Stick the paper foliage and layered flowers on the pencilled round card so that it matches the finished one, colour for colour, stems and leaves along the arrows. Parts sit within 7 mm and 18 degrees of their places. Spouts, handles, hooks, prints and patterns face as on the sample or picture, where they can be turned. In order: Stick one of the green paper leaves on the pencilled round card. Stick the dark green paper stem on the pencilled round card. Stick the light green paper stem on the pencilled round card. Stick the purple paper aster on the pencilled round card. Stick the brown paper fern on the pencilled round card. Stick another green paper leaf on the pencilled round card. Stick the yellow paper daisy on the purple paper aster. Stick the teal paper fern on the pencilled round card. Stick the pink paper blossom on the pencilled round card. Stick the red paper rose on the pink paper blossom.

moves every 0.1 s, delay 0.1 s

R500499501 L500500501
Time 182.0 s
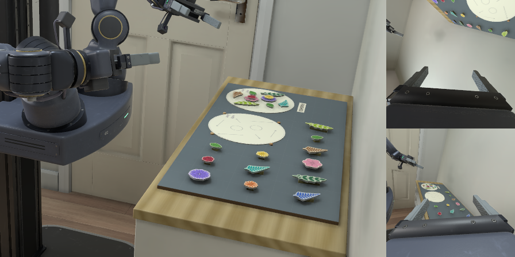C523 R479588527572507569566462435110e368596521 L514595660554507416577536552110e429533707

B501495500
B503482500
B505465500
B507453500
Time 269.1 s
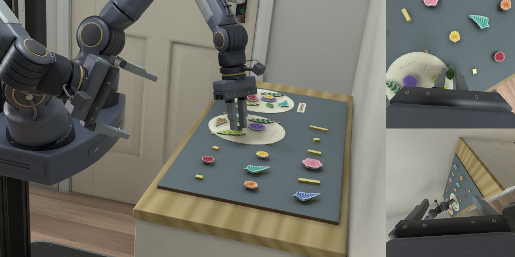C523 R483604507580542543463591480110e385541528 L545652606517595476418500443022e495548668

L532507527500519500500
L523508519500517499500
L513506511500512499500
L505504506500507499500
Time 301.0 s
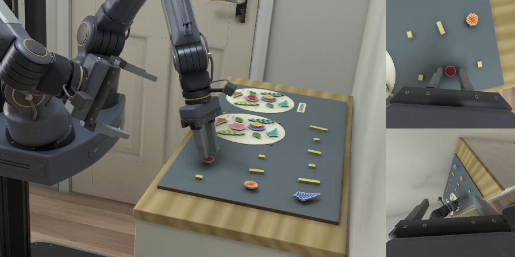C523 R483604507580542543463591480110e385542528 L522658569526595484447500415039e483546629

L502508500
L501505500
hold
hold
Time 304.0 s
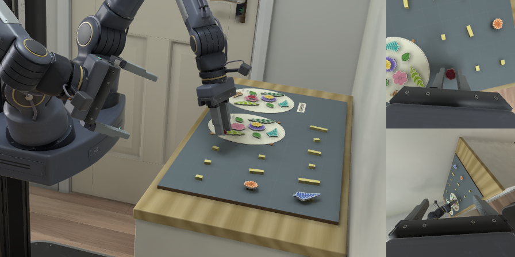C523 R483604507580542543463591480110e385542528 L534650597526595483446500416028e484540654

L519501552
L518505551
L517507548
L514508540500501500500
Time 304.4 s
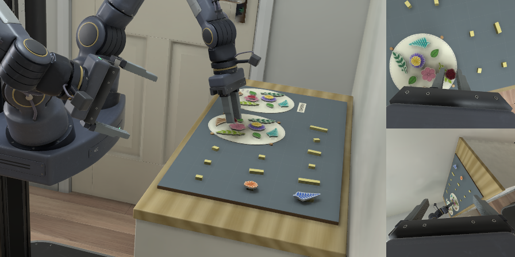C523 R483604507580542543463591480110e385542528 L541651618526595483446500416028e485541666

L511507531
L506505518
L502503508
L500502502
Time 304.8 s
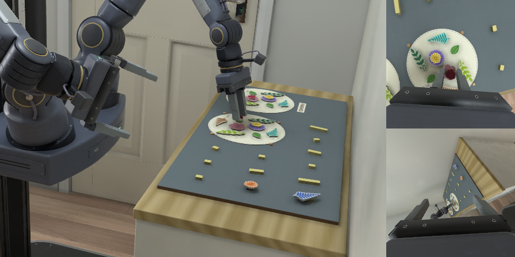C523 R483604507580542543463591480110e385542528 L544654626526595483445500416028e486542671

hold
hold
hold
hold
L499506501
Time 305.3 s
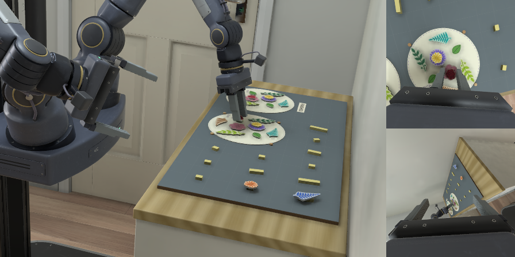C523 R483604507580542543463591480110e385542528 L544654626526595483445500416028e486542671

L499512501
L499513501
L499510501
L499505500
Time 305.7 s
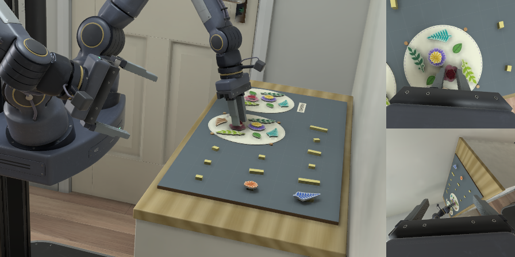C523 R483604507580542543463591480110e385542528 L544659627526595483445500416028e489544669

L499503500
L499502500
L499501501500500500504
hold
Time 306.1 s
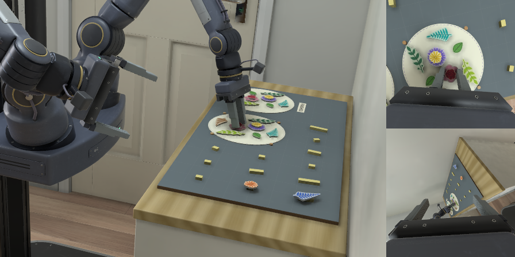C523 R483604507580542543463591480110e385542528 L544660627526595483445500416029e489544668

hold
hold
hold
hold
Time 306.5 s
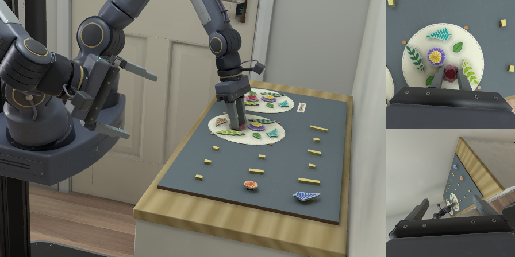C523 R483604507580542543463591480110e385542528 L544660627526595483445500416033e490544668

hold
L500497500
L500495500
L499492501
L499490501500500500540
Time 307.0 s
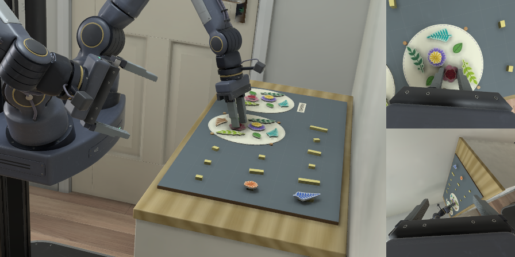C523 R483604507580542543463591480110e385542528 L544658627526595483445500416033e489544669

L498487501500499500540
L498483502500497499540
L493477504500494499540
L488472507499492499540
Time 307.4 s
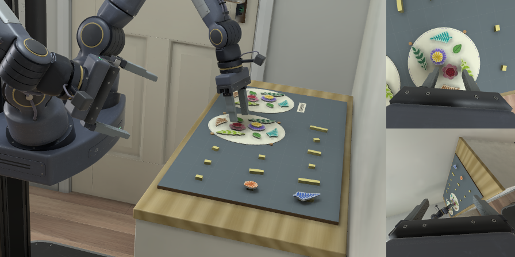C523 R483604507580542543463591480110e385542528 L542650627528595485450500413073e483541671

L483468509499490499538
L481465511499490499500
L479466512500490499500
L480469512500490499500
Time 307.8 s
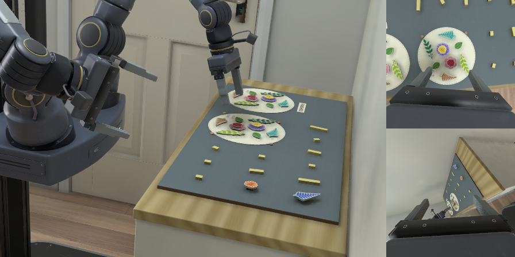C523 R483604507580542543463591480110e385542528 L536638631531594487461500408106e468535676

L483477510500491499500
L487485507500491500500
L492493505500494500500
L497498502500497500500
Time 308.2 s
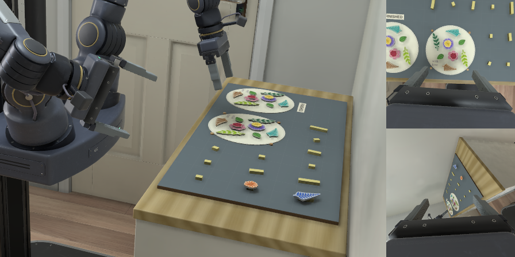C523 R483604507580542543463591480110e385542528 L530631634533594491473500404109e460534680

hold
hold
L499500501
hold
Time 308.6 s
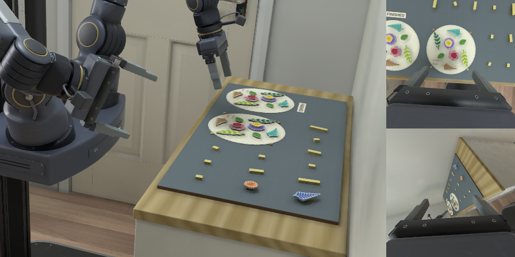C523 R483604507580542543463591480110e385542528 L530632634533594491473500404109e459534680

hold
hold
hold
hold
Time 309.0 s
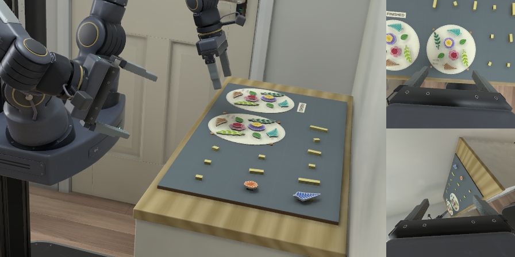C523 R483604507580542543463591480110e385542528 L530632634533594491473500404109e459534680

hold
hold
hold
hold
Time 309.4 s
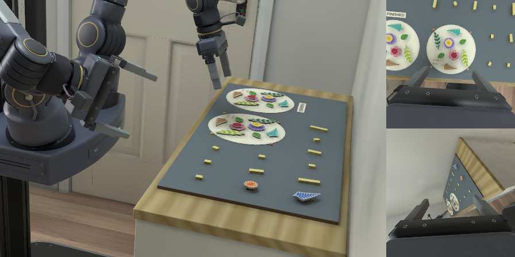C523 R483604507580542543463591480110e385542528 L530632634533594491473500404109e459534680

done
